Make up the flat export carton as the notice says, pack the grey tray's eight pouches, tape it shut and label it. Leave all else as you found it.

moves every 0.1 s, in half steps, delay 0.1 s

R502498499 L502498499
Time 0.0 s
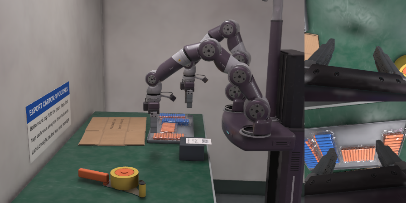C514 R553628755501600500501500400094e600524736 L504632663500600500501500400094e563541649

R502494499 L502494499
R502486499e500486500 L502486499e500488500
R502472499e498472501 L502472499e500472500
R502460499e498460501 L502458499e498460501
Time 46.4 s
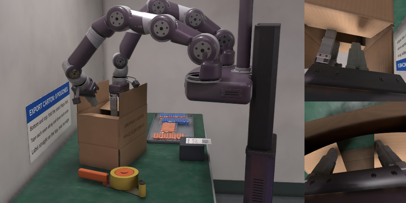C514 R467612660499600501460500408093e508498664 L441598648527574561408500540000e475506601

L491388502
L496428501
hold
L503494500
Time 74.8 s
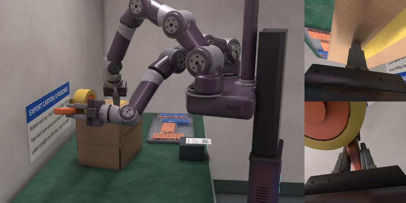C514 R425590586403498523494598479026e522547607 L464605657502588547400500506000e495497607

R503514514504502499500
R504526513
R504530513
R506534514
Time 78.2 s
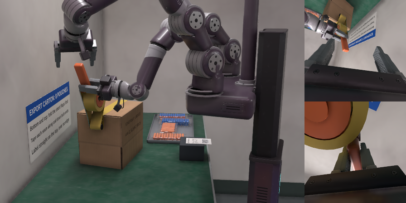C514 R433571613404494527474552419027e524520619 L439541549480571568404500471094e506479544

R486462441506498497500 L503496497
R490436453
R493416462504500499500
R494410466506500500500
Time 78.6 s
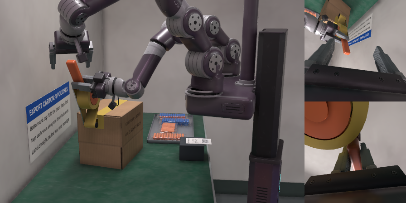C514 R429564600404495527475554420027e525519614 L438542544479570568405500470094e506480542

R492410466
R493416470503498500500
R497446483
R503476494
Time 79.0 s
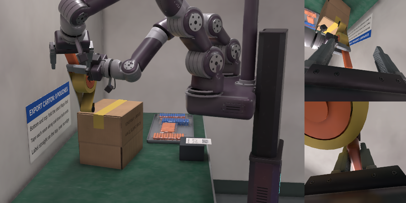C514 R427547593404495527475556421027e528511614 L438542544479570568405500470094e505480542

R504494501
hold
L504498501
hold
R506496503
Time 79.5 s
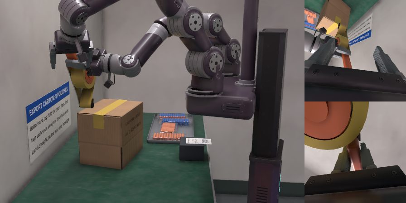C514 R427545592404495526476556421027e528510614 L438542544479571568405500470094e505480542

hold
R506496503
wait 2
B500500501
B500503510
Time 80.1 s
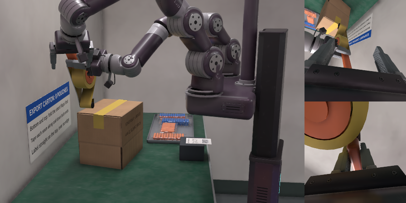C514 R427545592404495526476556421027e528510614 L438542544479571568405500470094e506480542

B501507527
B501512546
R503498494 B501515558
B501516562
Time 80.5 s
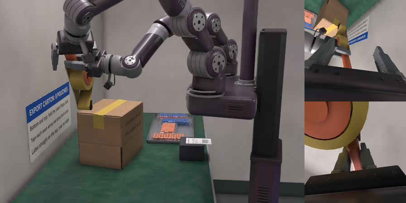C514 R427544580402495519481556419027e527510608 L442541533474571566407500463094e509480534

B501515559
B501512548
B501507530
hold
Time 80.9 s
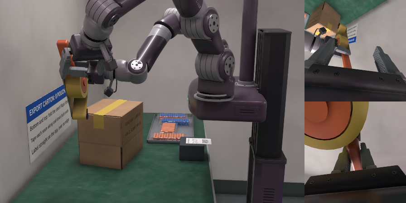C514 R432545549400495503495556417027e525510594 L454542504463570561414500448094e520480519

hold
hold
R504496500503500501500
hold
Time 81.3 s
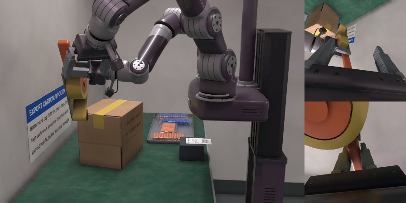C514 R432545547400495501496556417027e525510593 L456541503462571560415500447094e521480517

hold
hold
hold
R507532519485484490500
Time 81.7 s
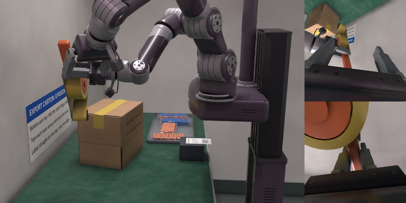C514 R433545546400495501496556417027e525510592 L456542502462570560415500447094e521480517

R513568530468470481500
R518588538463466473500
R517588541466470466500
R518588543469476463500
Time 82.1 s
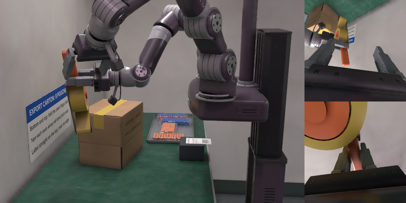C514 R434556550401504484516539409026e524507598 L456542503462570560415500447094e521480517

R518588543471480459500
R518588543474484455500
R518586543475490452500
R519586545478496450500
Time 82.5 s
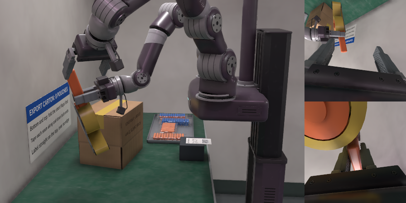C514 R437573557408523468536512407026e521505607 L456542502462570560415500447094e521480517

R519586545481500448500
R520586546485504446500
R520584546489508446500
R520582546494514446500
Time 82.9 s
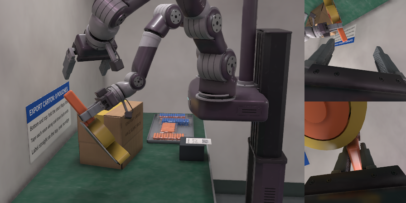C514 R441594567424552460535480409026e517507613 L456542502462570560415500447094e521480517

R520582546496518445500
R519580545498522445500
R522576545504524447500
R516554535505520460500
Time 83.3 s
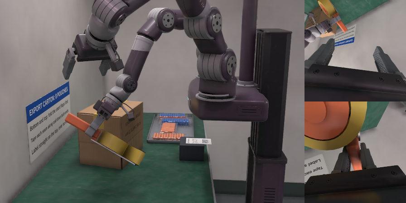C514 R445612576445576465513466407026e511511616 L456542502462571560416500447094e521480517

R511534526506514474500
R510524517503510482500
R511522515503510482500
R513520514503508485500
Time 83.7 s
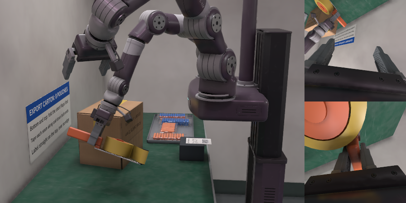C514 R447621581460588473494469405026e503512615 L456542502462571560416500446094e521480517

R512514512503506489500
hold
R509498504500500496500
R509496504498500497500
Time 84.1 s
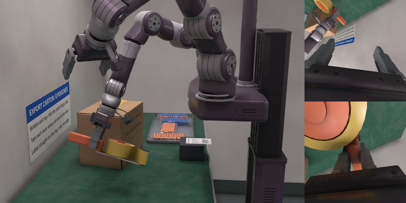C514 R448625583465591477488471405026e499513613 L456542502462571560416500447094e521480517

R509498504
hold
hold
hold
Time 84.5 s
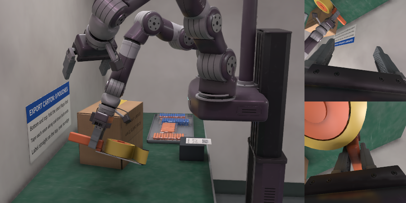C514 R448625583466591476488471405026e499512614 L456542502462571560415500447094e521480517

hold
R507506508509504499500
R508516514516508500500e515522486 Le499500498
R513522518520510502500e524532486 Le498500497
R522528522522514499500e522532482
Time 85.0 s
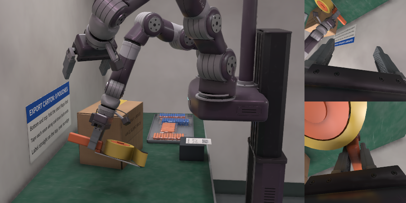C514 R446626584464592482486475404026e500514612 L456541503462571560416500447094e521480517

R519530524527518498500e510534469
R516530523527520491500
R513532522527522487500
R515532521524522481500
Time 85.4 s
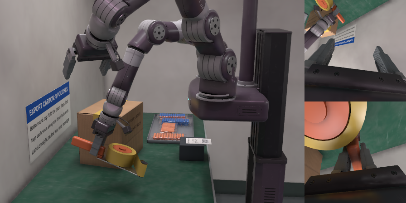C514 R449633588464593503474493404026e502521608 L456542502462571560416500447094e521480517

R514532520521520476500
R516532516510514473500
R517532513498510476500
R512532512488508484500
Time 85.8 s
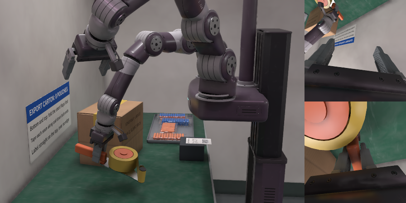C514 R451640592481596520462512408026e500532605 L456542502462571560416500447094e521480517

R510532510483504487500
R509530508479502487500
R509528508477502488500
R506518506483502494500
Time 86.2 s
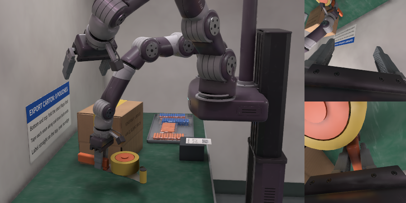C514 R453648593492599510459506409026e496537609 L456542502462571560415500447094e521480517

hold
hold
hold
hold
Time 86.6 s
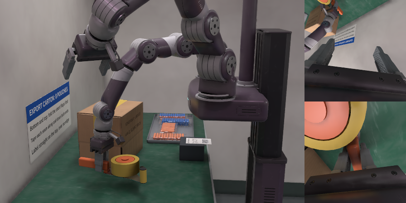C514 R454651594494600503459500409026e495538612 L456542502462571560415500447094e521480517

hold
R502524503
R502550503500500500500
R504552502
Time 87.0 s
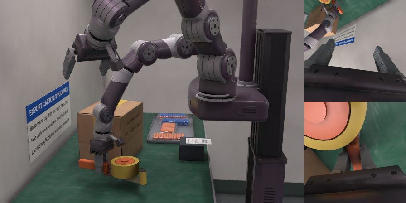C514 R453654594494600503458500409026e495540612 L456542502462571560415500447094e521480517

R503536501
R503524501
R504518502
R503508501
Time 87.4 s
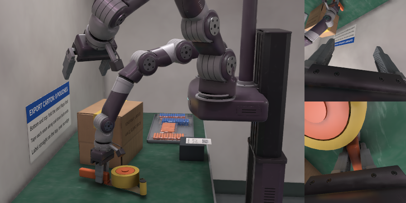C514 R453663594493600503458500409026e495549611 L456542502462571560415500447094e521480517

R505502501
hold
hold
R505500501499500498504
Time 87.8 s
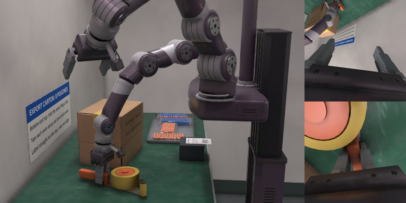C514 R453663594493600503459500409026e495551611 L456542503462571560415500447094e521480517

hold
R504504502500500500517
hold
hold
